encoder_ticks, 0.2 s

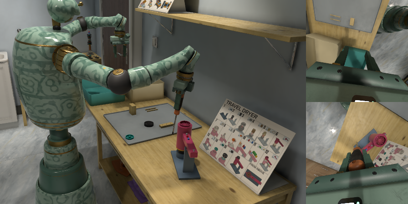R joints 78 71 -58 78 142 -140 -70, 431 -517 339, -8 11 -99, 76 65 1, 33. L joints 111 47 -93 104 144 -118 7, 445 224 391, 0 -1 -100, -100 -1 0, 50. Torso joints 415. Base. Camera -168 -1437 792, 43 82 -38, 89 -45 3
2930,2861,1389,2937,3667,450,1252,33,3312,2587,984,3237,3681,711,2133,50,415,0,0,2048

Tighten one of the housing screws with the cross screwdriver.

2887,2844,1463,2833,3529,484,1049,23,3312,2587,984,3236,3681,711,2133,50,415,0,0,2048
